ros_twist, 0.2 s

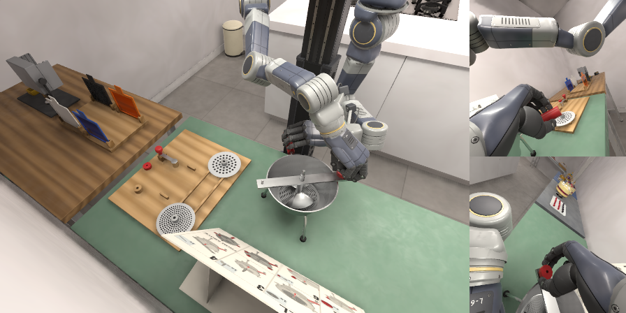R 443 325 175, 0 0 -100, 4 100 0, 23, tips 15 28 124, 24 65 126, 6 68 125, -10 40 65, -21 39 59. L 388 137 144, 23 -71 -66, -52 49 -70, 18, tips 15 -31 124, 21 -64 125, 4 -64 125, -12 -63 122, -28 -61 109. Base. Camera 916 357 710, -49 -43 -76, -60 80 -5

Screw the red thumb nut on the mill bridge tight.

right_twist: {linear: {x: 0.000, y: -0.001, z: 0.002}, angular: {x: 0.00, y: 0.00, z: -1.16}}
right_gripper: {position: 0.008}
right_thumb: {thumb_x: 0.000, thumb_y: 0.000, thumb_z: 0.000}
right_index: {index_x: 0.000, index_y: 0.000, index_z: 0.000}
right_middle: {middle_x: 0.000, middle_y: 0.000, middle_z: 0.000}
right_ring: {ring_x: 0.000, ring_y: 0.000, ring_z: -0.005}
right_little: {little_x: 0.001, little_y: 0.000, little_z: -0.007}
left_twist: {linear: {x: 0.000, y: 0.000, z: 0.000}, angular: {x: 0.00, y: 0.00, z: 0.00}}
left_gripper: {position: 0.003}
left_thumb: {thumb_x: 0.000, thumb_y: 0.000, thumb_z: 0.000}
left_index: {index_x: 0.000, index_y: 0.000, index_z: 0.000}
left_middle: {middle_x: 0.000, middle_y: 0.000, middle_z: 0.000}
left_ring: {ring_x: 0.000, ring_y: 0.000, ring_z: 0.000}
left_little: {little_x: 0.000, little_y: 0.000, little_z: 0.000}
cmd_vel: {linear: {x: 0.000, y: 0.000}, angular: {z: 0.00}}
